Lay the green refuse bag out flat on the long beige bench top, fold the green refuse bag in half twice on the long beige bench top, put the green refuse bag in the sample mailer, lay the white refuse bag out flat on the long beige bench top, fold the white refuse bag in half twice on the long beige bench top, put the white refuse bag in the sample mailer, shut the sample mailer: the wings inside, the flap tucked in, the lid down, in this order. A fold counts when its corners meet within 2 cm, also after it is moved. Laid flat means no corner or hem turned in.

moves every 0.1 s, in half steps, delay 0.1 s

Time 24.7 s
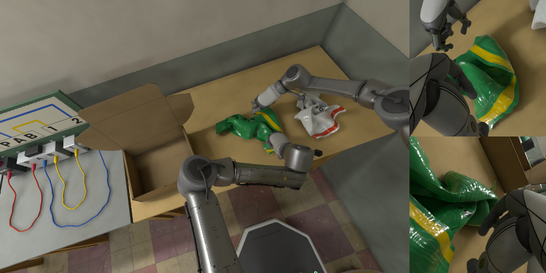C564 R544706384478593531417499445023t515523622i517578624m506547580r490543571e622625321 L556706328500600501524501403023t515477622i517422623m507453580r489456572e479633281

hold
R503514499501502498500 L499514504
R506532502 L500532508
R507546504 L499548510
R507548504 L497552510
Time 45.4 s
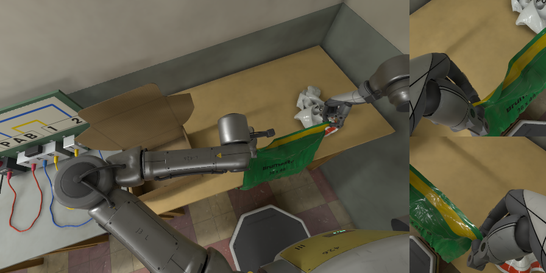C564 R597666333500586449445543572000t520550621i519559624m507548568r489547560e686575302 L526665311529586458495458410000t519454621i519442624m507452568r488453560e430593269

Rt504528483 Lt503473485
Rt504528483 Lt503473484
Rt504528483 Lt503472485
Rt504528483 Lt503472485
Rt504528483 Lt503473485
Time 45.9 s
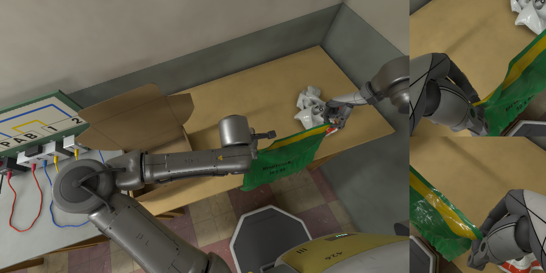C564 R598665332500586449445542572000t520550621i519559624m507548568r489547560e685574303 L526665310529586458495458409000t519454621i519442624m507452568r488453560e430593269

Rt504528483 Lt503473484
Rt504528483 Lt503473485
Rt504528483 Lt503472485
Rt504528483 Lt503472485
Rt504528483 Lt503473485
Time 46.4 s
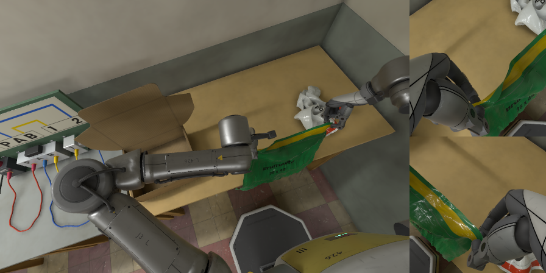C564 R598665331500586449445542572000t520550621i519559624m507548568r489547560e686574303 L526665309529586459495458409000t519454621i519442624m507452568r488453560e430593269

R497502503t504528483 L497504501502500501500t503473484
R493514517507502498500t504528483 L493516515505498504500t503473485
R487530536511506497500t504528483 L488530532508494509500t503472485
R481546555516508497500t504528483e473524546 L482546551511492512500t503472485
R477556568520508496500t504528483e468536555 L477556562514490515500t503473485
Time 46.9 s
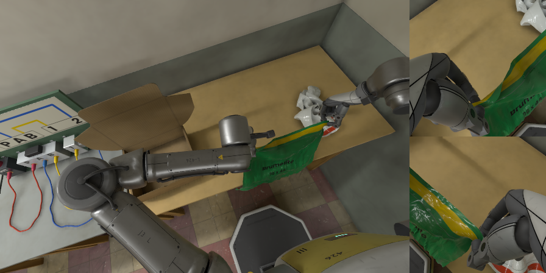C564 R596669336500588453447540575000t520550621i519559624m507548568r489547560e683575306 L525669313527588462498461408000t519454621i519442624m507452568r488453560e431596271

R476560572522510496500t504528483 L476560564514490515500t503473484
R474560571522512496500t504528483 L476560564516490515500t503472484
R474560571524510497500t504528483 L476562564518490516500t503472485
R474562571525510495500t504528483 L478562564517490518500t503472485e523548532
R475562574525510495500t504528483 L477562566516490517500t503472484e525546533
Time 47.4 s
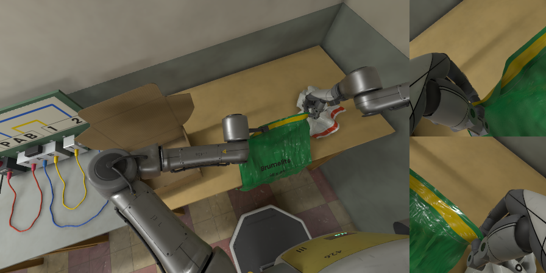C564 R590685356501595469455528585000t520550621i519559624m507548568r489547560e674585320 L518685332517595475511473404000t519454621i519442624m507452568r488453560e435607279

R475562574524510497500t504528483 L475562568516490515500t503473484e528548530
R474560576523510499500t504528483 L475560568518490516500t503473484e531550528
R474556576521510498500t504528483 L476558570516490515500t503472485e535550530
R473546582519508500500t504528483 L474548576514494517500t503472485e539542531
R471538587515504500500t504528483 L474538584510496516500t503472485e542532532
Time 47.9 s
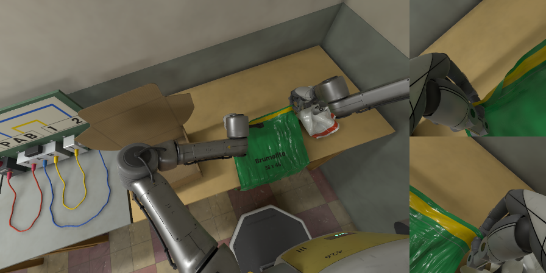C564 R584700375502599486463514592000t520550621i519559624m507548568r489547560e663601332 L512700349505599487522486403000t519454621i519442624m507452568r488453560e443619287

R470530591512502502500t504528483 L472532590508498515500t503473484e546524533
R469526593510502503500t504528483 L471526594508500515500t503473484e549520532
R472524592510500503500t504528483 L472524592508502515500t503472485e554522534
R474522584510500503500t504528483 L474522582507500513500t503472485
R479518567508500502500t504528483 L481516567505500510500t503472485
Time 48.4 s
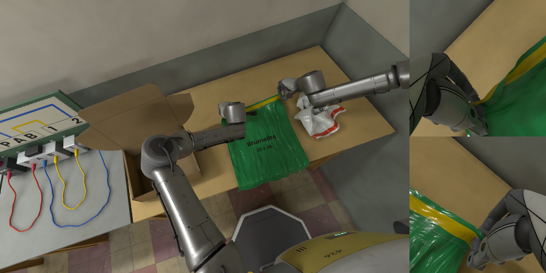C564 R576711402501600496465504594000t520550621i519559624m507548568r489547560e648611340 L504711375490599494525496403000t519454621i519442624m507452568r488453560e455625295

R484508545508500502500t504528483 L488510546504500508500t503473484
R492500520t504528483 L494502519t503472484
Rt504528483 Lt503472484
Rt504528483 L499496497t503472485
Rt504528483 Lt503472485
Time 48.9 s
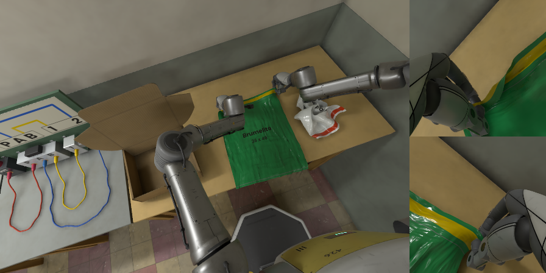C564 R572714413500600500465500594000t520550621i519559624m507548568r489547560e642617342 L501714386485599495525499403000t519454621i519442624m507452568r488453560e462628299

Rt504528483 L499498497502500501500t503472484
Rt504528483 Lt503472484
Rt504528483 Lt503473484
Rt504528483 Lt503472484
Rt504528483 Lt503472485
R499496496t504528483 Lt503472485
Rt504528483 L501498496t503472484
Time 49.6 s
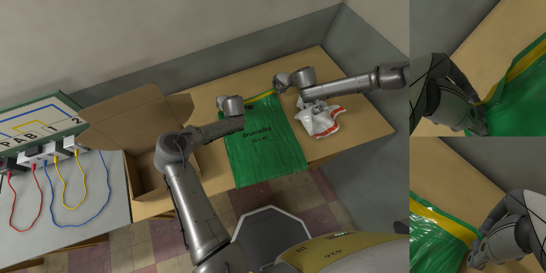C564 R572714413500600500465500594000t520550621i519559624m507548568r489547560e642617341 L501714386485599496525500403000t519454621i519442624m507452568r488453560e461629298

Rt504528483 Lt503472484
Rt504528483 Lt503473484
Rt504528483 L499498497t503472484
Rt504528483 Lt503472485
R497500503t504528483 L497500501t503472485
R494502513t504528483e472504508 L498502506t503472484
R488506524t504528483e459506510 L499506510t503472484
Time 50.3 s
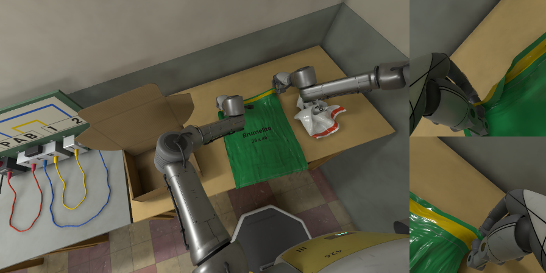C564 R572714413500600500465500594000t520550621i519559624m507548568r489547560e642617342 L501714386485599496525500403000t519454621i519442624m507452568r488453560e462629299

R485508533t503527484i507471478 L498510514t503473484
R486508531t502519489i505478484m500500502r500499501 L498510514t502480490i505521485m500500502r501501502
R487506527t498498498i501497495m500500504r500497506 L496506511500500500500t499501498i501502495m500500504r501501505
R492502519t496478501i498515499m500500507r500498506 L498502508t496519501i498484499m500501509r501503509
R495498509t496475502i498520500m500499509r500497508 L498500506t496523502i497480500m500501506r500501506
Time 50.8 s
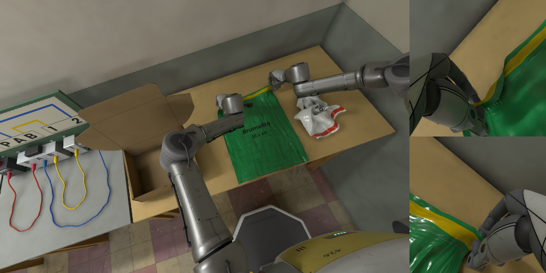C564 R569717422500600500465500594000t519547620i519560623m507548571r489545564e633619343 L500717390485599496525500403000t519456620i519440622m507452571r489454564e465631300

R498496506t496477501i497518501r500499506 L499500504t496520502i497481502r500501505
R497498503t498490500i499507500m500499505 L497498503t499508501i499493501m499500504r500501503
R497498501t500498500i500501500 L497498503
R497498501 L497498503i500501500m500500503e513498506
R499498504 L497498503
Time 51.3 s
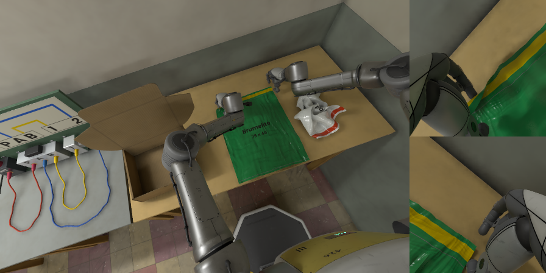C564 R568717424500600500465500594024t515523622i517579623m507547580r489543571e630619344 L500717392485599496525500403024t515477623i517421624m506453579r490457571e466632300

R499498504i500499500 L497496503
R497496503 L497496503
R497494503 L498494506502500501500
R495490509504500501500 L496490511506500502500
R495482517508500502500 L492482519508500500500
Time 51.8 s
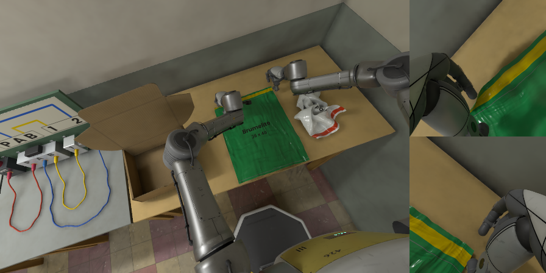C564 R568716426500600500465500594023t515523622i517578623m507547580r489543571e628620344 L500716394484599497525501403024t515477623i517422623m507453580r490457571e467631301

R502468521508502502500 L482468517506500500500
R510452522 L473452513504500501500
R518446516498500499500e485456502 L472446502498500499500
R524450505494500498500 L471450491494500498500
R518464502494500498500 L480468490494500498500
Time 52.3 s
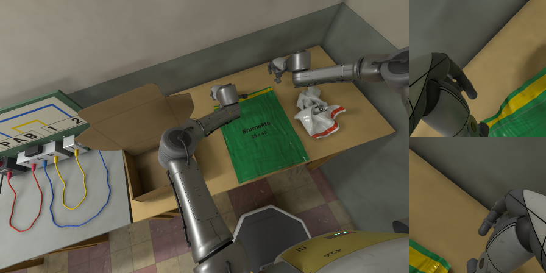C564 R570707432499600503466497594023t515523622i517578623m507547580r489543571e628615344 L494707398484599499525503403024t515477623i517422623m507453580r490457571e465627300

L492486493
hold
hold
R500498494
hold
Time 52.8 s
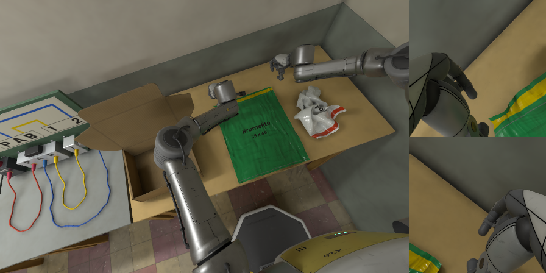C564 R572704432499600500466499594023t515523622i517578623m507547580r489543571e627610344 L493704397485599497525501403024t515477623i517422623m507453580r490457571e463623300

R495500488 L499502496
R485512474 L501512496
R475524459 L501524496
R469534446501498498500e502524501 L503534497500498500500e519524506
R467538444e499530502 L503538497
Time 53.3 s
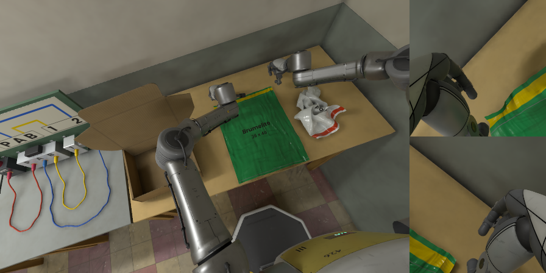C564 R569707428500600501466499594023t515523622i517578623m507547580r489543571e629612344 L493707397485599497525501403024t515477623i517422623m507453580r490457571e463626300

R476542457e493538502 L501538496
R487540475e489538501 L501538496
R493538487e485538502 L499538496
R497532495e488534498 L499532497
R501526496e488526498 L499526497
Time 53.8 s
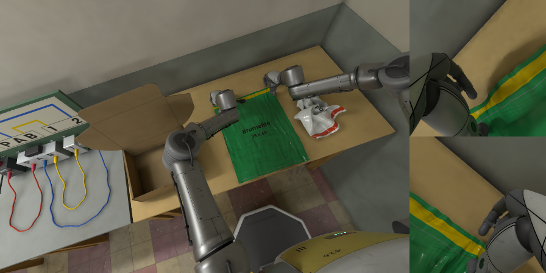C564 R563717419500600501465499594023t515523622i517578623m507547580r489543571e629620344 L493717397485599497526501403024t515477623i517422623m507453580r490457571e467632301

R501518496 L499518496
L499506496
R499504496t500502500i500498500 L499506496t500497500i500503500
R500504494t501504501i501496501 L500506494t501495500i501505500
R502504492 L500506492
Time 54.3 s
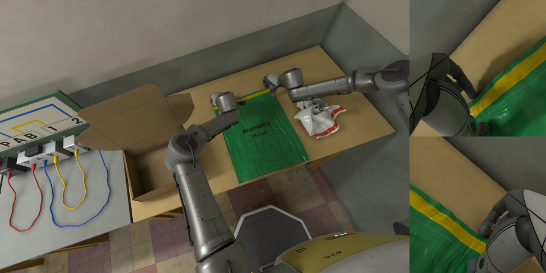C564 R563721419500600501465499594021t515524622i517577623m507547580r489543571e629623344 L493721397485599497525501403022t515476622i517422623m507453580r490457571e468635300

R503504490t501504501i501496501 L501506490t501495500i501504500
R503504490t501505500i500495500 L501506490t500496501i500504501
R503504490t501505500i500495500 L502506488t500496501i500504501
R503504490t501505500i500495500 L504506489t500496501i500504501
R504504489t501504500i501496500 L504506489t501495500i501505500
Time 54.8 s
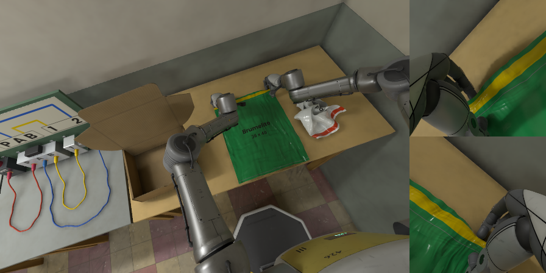C564 R564721418500600501465499594011t517532622i518571623m507547580r489543571e630623344 L494721395485599497526501403012t516469622i518427623m507453580r490457571e467635300

R504504489t501504500i501496500 L504506489t501495500
R503504490t500504501i500496501 L502506488t501495500i501505500
R501504490t501504501i500496501 L502506488t500496500
R502504488t501504501i500496501 L502506488t501496500i500504500
R504504489t501505500i501496500 L501506490t501496501i500504501
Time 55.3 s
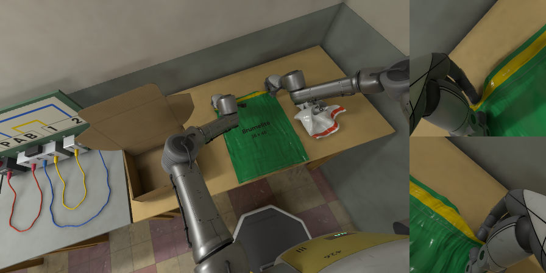C564 R564721416500600501465499594001t518539622i519565623m507547580r489543571e632623343 L494721393485599498526502403003t518462622i519432623m507453580r490457571e465634299

Rt501505500i501496500 L500506492t500496501i500504501
Rt501505500i500496500 Lt501496501i501504501
Ri500496501 Lt501495500i501505500
Rt501505500 Lt501495500i501505500
Rt501505500i501495500 Lt501495500i500505500
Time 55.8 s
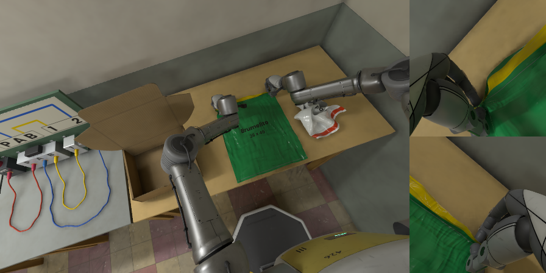C564 R565721415500600501465499594000t519545623i519561624m507547580r489543571e633623343 L495721393485599497526501403000t519455622i519437623m507453580r490457571e465634299

Rt500503499i500497499 Lt501495500
Rt502516492i503484491m500500498r500500498 Lt500499500i500505500
Rt503527485i505474483m500500496r500500497 Lt501493497i501507497
Rt504532480i507470478r500500497 Lt502481490i503518490m500500497r500500497
Rt505532481i507470479m500500496r500500497 Lt504471483i506526482
Rt504531481m500500497r500500497 Lt504470481i505528480m500500496r500500497
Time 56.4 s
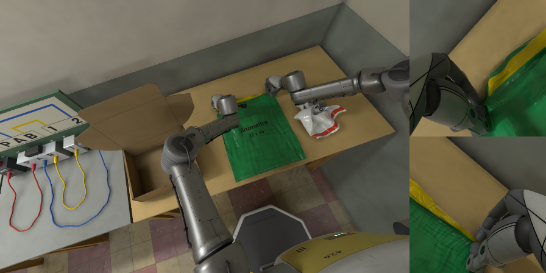C564 R565721415500600501465499594000t519546622i519561623m507547577r489543568e633623343 L495721393485599497526501403000t519453622i521439623m507453579r490457570e465634299

Rt504531482m500500497r500500497 Lt504471482i503527481m500500497r500500497
Rt504531482m500500497r500501497 Lt504471482m500500497r500500497
R503502499500500500500t504530483m500500497r500501497 L499504496500500500500t504471482m500500497r500500497
R502494492504496501500t504528484m500500497r500501497 L499494491505504497500t504470482m500500497r500499497
R504480489508494502500t504528484m500500497r500501497 L498480487511508493500t504470482m500500497r500499497
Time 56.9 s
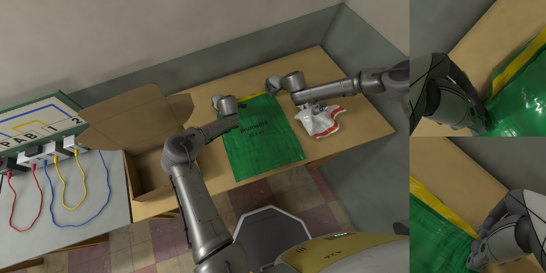C564 R565721415500600501465499594000t519548621i519561624m507547572r489544564e633623343 L495721393485599497525501403000t519452621i520441622m507453574r490456566e465634299

R506460481513492506500t504529483m500501498r500501498 L498460479517510486500t504470482m500500497r500499497
R507446471519492508500t504529482m500501498r500501499 L499446468524512484500t503473485i504524484m500500497
R514438456522492509500t504529483m500501499r500501499 L502436454528512490500t504470482i505526481m500499498r499499498e427492452
R517434445526494512500t504529483 L506434441529510494500t504470482e432494450
R521432433527498515500t504529483 L513430433530506499500t504470481m500499499r500498499e440500450
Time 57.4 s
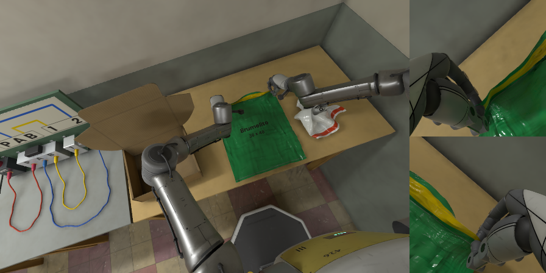C564 R566711410494599515459484590000t519548621i519560624m507548568r489546560e648623340 L495711387494599516517516403000t519452622i520441623m507453569r489455561e449632290

R523432426529500515500t504529482 L515432425533502502500t504470481m500499499e450508453
R522440421531500516500t504529482e573516460 L517442419534500504500t504470481e459516456
R522454423531498516500t504529482e560522462 L516456421532500504500t504470481e470526461
R516470436526498512500t504529482 L514470435528500504500t504470481e480526471
R511482451518500510500t504529483 L511482451520500502500t504470481
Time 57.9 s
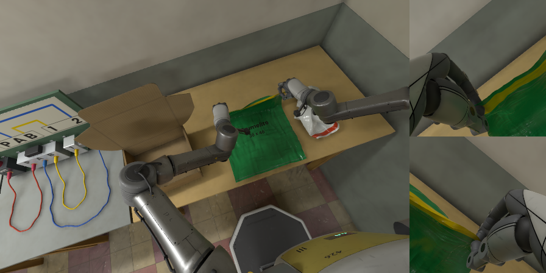C564 R571694392481590540462456581000t519548621i519560624m507548568r489546560e669626329 L499694369493590544514544412000t519452622i520441623m507451568r489453560e435634277

R506492473511500505500t504529483 L506492473512500502500t504470481
R503496490t504529482 Lt504470481
Rt504528482 Lt504472483i505524483
R499498497t504528482 L501498498t503477487i504520487m500500499r500500499
Rt504528482 Lt502482491i503515491m500499498r499499499
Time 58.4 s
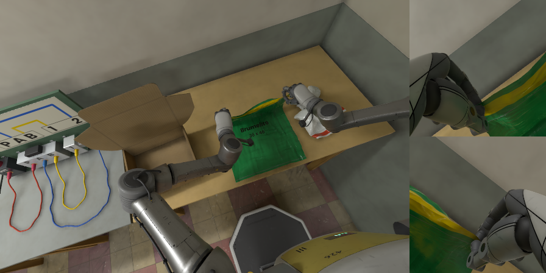C564 R573692386478585548464447577000t519549622i519561624m507548568r489546560e673629326 L500692363491585553514553416000t519452622i520441623m507451568r489453560e434638274

Rt504528482 Lt501486493i502512493
Rt504528482 Lt501485493m500500501
Rt504528482 Lt502485493r500501501
Rt504528482 Lt502485493
Rt504528482 Lt502485493
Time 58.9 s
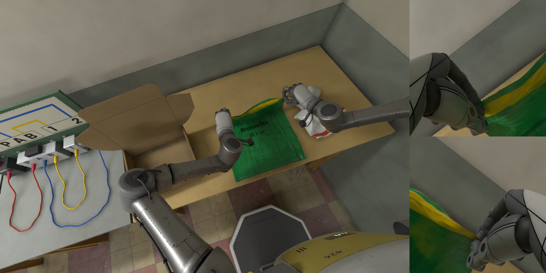C564 R573692386478585548464447577000t519549622i519561624m507548568r489546560e673629326 L501692363491585553514553416000t519452622i519441623m507451567r488453560e434638274

Rt504528482 Lt502485493
Rt504528482 Lt502485492 B496500500
Rt504528482 Lt502485492 B483502501
Rt504528482 Lt502485492 B467503501
Rt504528482 Lt502485493 B456504501
Rt504528482 Lt502485493 B454504502
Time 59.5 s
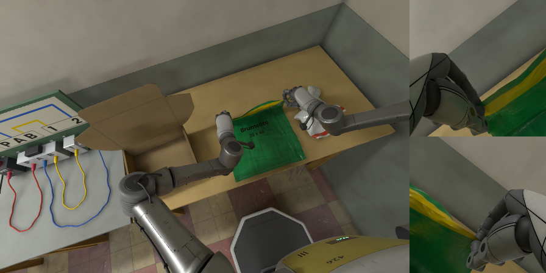C564 R574693381478585547464448577000t519549622i519561624m507548568r489546560e675629319 L502693358491585552514553416000t519452622i519441623m507451567r488453560e435638267

Rt504528482 Lt502485493 B460504502
Rt504528482 Lt502485492 B474502501
Rt504528482 Lt502485492
Rt504528482 Lt502485492
Rt504528482 Lt502485493
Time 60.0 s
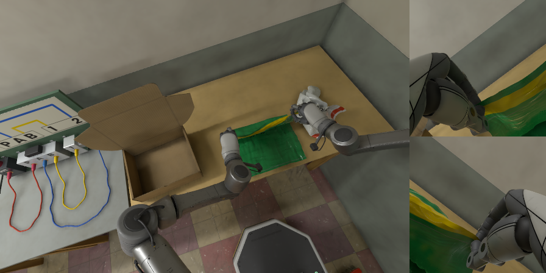C564 R577691362477585548464447576000t519549622i519561624m507548568r489546560e677629303 L505691338491584553514554417000t519452622i519441623m507451567r488453560e438638250

Rt504528482 Lt502485493
Rt504528482 Lt502485493
Rt504528482 Lt502485492
Rt504528482 Lt502485492
Rt504528482 Lt502485492
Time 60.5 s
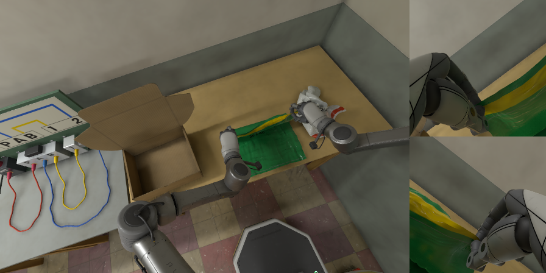C564 R577691362477585548464447576000t519549622i519561624m507548568r489546560e678629304 L505691339491585553514553417000t519452622i519441623m507451567r488453560e438638251

Rt504528482 Lt502485493
Rt504528482 Lt502485493
Rt504528482 Lt502485493
Rt504528482 Lt502485492
R499502496502500501500t504528482 L499502496502500501500t502485492
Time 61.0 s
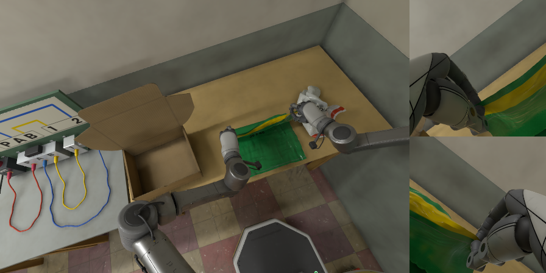C564 R577692363477585548464447577000t519549622i519561624m507548568r489546560e678629304 L505692340491585552514553417000t519452622i519441623m507451567r488453560e438638250

R502512488509500505500t504528482 L502512488508500501500t502485492
R505526478517500507500t504528482 L503526478518500504500t502485493
R508540467524500510500t504528482 L505540470526500504500t502484492i503514493
R508550461529500513500t504528482e498576480 L508550463532502504500t502483491i503515492e513570479
R508556456531500516500t504528482e492582479 L507556458536502505500t502480489i503518489e517572480
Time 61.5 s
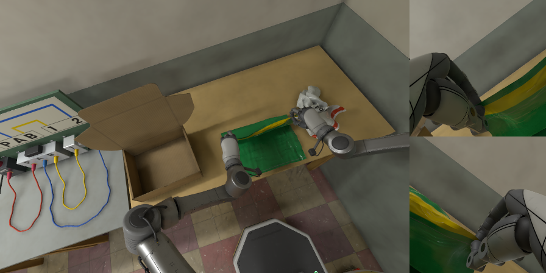C564 R577695360474580555466440572000t519549622i519561624m507548568r489546560e679637301 L505695337490580559513560421000t519452623i519441623m507451567r488453560e439646248

R508554456531500516500t504528482e490578478 L507554458534500506500t503477487i504521487
R508548454525500512500t504528482 L509548457526500504500t503474485i505523485
R509538452518500508500t504528482 L510538455520502502500t504471482i506525482
R509526452511500506500t504528482 L511526453512500502500t503474484i505523484
R509514457t504528482 L510516455t503479488i504519488m500500499r500499499
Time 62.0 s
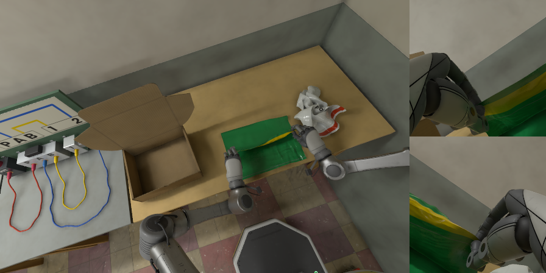C564 R580709349466559573475419553000t519549622i519560624m507548568r489546560e678655295 L508709326487559580509581442000t519452623i519441623m507451567r488453560e443663242

R507508464t504528482 L510510463t502484492i503514493e502512492
R506506475t504528482 L506506475t502485493i503513493
R502504486t504528482 Lt502485492
Rt504528482 Lt502485493m500500501r500501501
Rt504528482 Lt501487493
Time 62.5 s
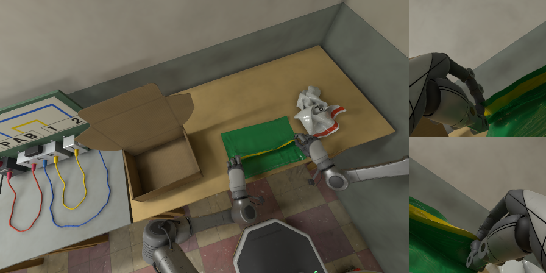C564 R582712341465557574476418552000t519549622i519560624m507548568r489546560e679659292 L510712318487557581509582443000t520450622i527442623m507451566r488453559e444667239

Rt504528482 Lt501487494i493510495
Rt504528482 Lt501487494
Rt504528482 Lt501487494i495512493
Rt504528482 Lt502486493i501515491
Rt504528482 Lt502485492
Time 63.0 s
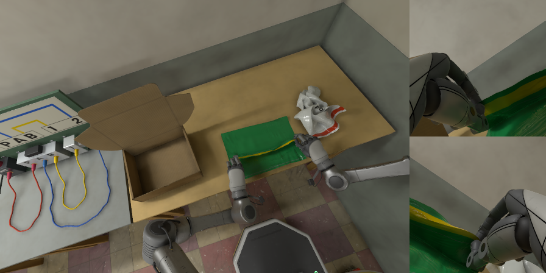C564 R581712341465557574476418552000t519549622i519560624m507548568r489546560e679659292 L509712319487557581509582443000t519451622i519440624m507451567r489454560e444667239

Rt504528482 Lt502485492
Rt504528482 Lt502485493
Rt504528482 L499498496t502485493
R500498494t504528482 L502498488t502485493
R502498486t504528482e499496504 L505498478t502485493
R504496480t504528482e502496501 L506498468t502485493
R503496478498500499500t504528482 L506498462498500499500t502485493
R503498476t504528482 L508498461t502485493
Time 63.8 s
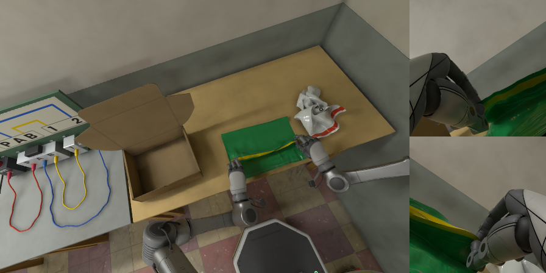C564 R582712339465557574476418552000t519549622i519560624m507548568r489546560e680659292 L510712315487558581509582443000t519451622i519440624m507451567r489454560e443667238

R503498476t504528482 L508498463t502485493
R502498480t504528482 L506500468t502485493e498506493
R502498486t504528482 L503498476t502485493e499502497
Rt504528482 Lt502485493
Rt504528482 Lt502485493
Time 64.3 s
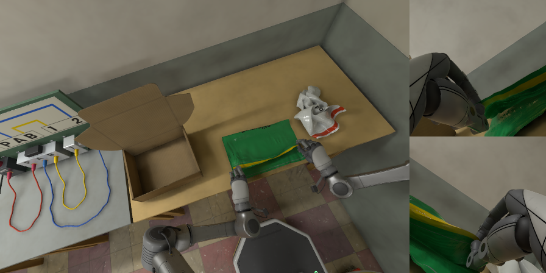C564 R583712334465558573475419553000t519549622i519560624m507548568r489546560e681660290 L512712306487558580509581443000t519451622i519440624m507451567r489454560e442669235

R499498497t504528482 L501500498t502485493
Rt504528482 Lt502485493
Rt504528482 Lt502485493
Rt504528482 Lt502485493
Rt504528482 Lt502485493
R501498504t504528482 L501498496t502485493
R502498513t504528482 L506498495t502485493
